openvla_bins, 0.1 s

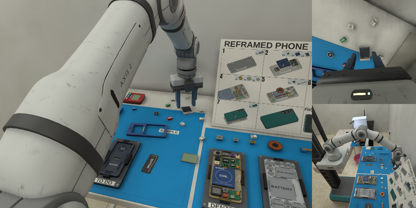R 115 -2 892, 5 84 54, 98 -14 12, 49. Camera 518, -6 -84 -54

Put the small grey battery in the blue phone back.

128 129 129 128 128 128 113
